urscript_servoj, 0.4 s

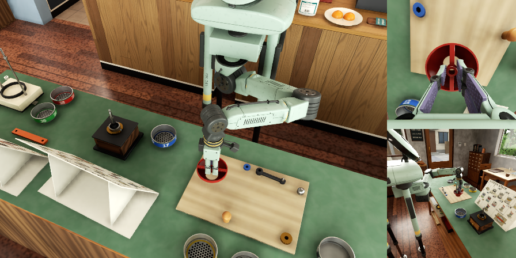R joints -66 102 72 115 -109 -100 29, 640 46 896, 0 0 -100, 99 15 0, 22. Torso joints 562. Base. Camera 1274 217 1812, -63 -24 -74, -33 94 -2
servoj([-1.1473, 1.7829, 1.2651, 2.0040, -1.8967, -1.7522, 0.5003])
rq_move(209)
set_torso([0.562])
set_base([0.000, 0.000, 0.0000])

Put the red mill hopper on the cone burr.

servoj([-1.0246, 1.9317, 1.1423, 1.8992, -2.0657, -1.8276, 0.4333])
rq_move(234)
